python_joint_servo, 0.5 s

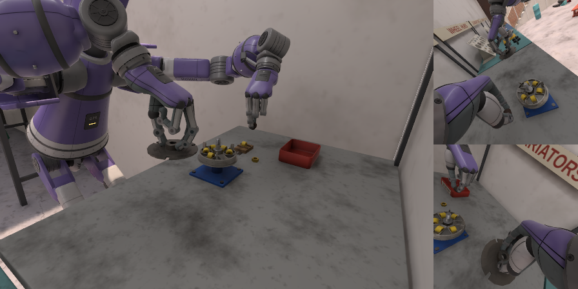R joints 135 50 -84 108 -102 73 -139, 562 -135 159, 0 0 -100, 94 34 0, 20, tips 15 28 124, 24 64 125, 6 64 125, -10 44 55. L joints 121 38 -67 73 106 -83 -41, 598 133 143, 0 1 -100, -23 97 1, 2, tips 15 -34 124, 16 -58 126, 7 -44 64, -10 -42 56. Torso joints 328. Base. Camera 863 -443 327, -51 78 -37, 83 56 4
right.servo_j([2.355, 0.868, -1.471, 1.878, -1.773, 1.273, -2.425])
right.gripper.move(0.020)
right.move_thumb(0.015, 0.028, 0.124)
right.move_index(0.024, 0.064, 0.125)
right.move_middle(0.006, 0.064, 0.125)
right.move_ring(-0.010, 0.044, 0.055)
left.servo_j([2.111, 0.660, -1.168, 1.277, 1.850, -1.441, -0.709])
left.gripper.move(0.002)
left.move_thumb(0.015, -0.034, 0.124)
left.move_index(0.016, -0.058, 0.126)
left.move_middle(0.007, -0.044, 0.064)
left.move_ring(-0.010, -0.042, 0.056)
torso.move(0.328)
base.move(0.000, 0.000, 0.000)

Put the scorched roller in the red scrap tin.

right.servo_j([2.357, 0.868, -1.471, 1.877, -1.772, 1.275, -2.426])
right.gripper.move(0.006)
right.move_thumb(0.017, 0.049, 0.118)
right.move_index(0.022, 0.053, 0.122)
right.move_middle(0.006, 0.054, 0.121)
left.servo_j([2.093, 0.853, -1.244, 1.425, 1.474, -1.201, 0.013])
left.gripper.move(0.000)
left.move_thumb(0.016, -0.047, 0.121)
left.move_index(0.018, -0.045, 0.121)
left.move_middle(0.007, -0.045, 0.063)
left.move_ring(-0.010, -0.043, 0.056)
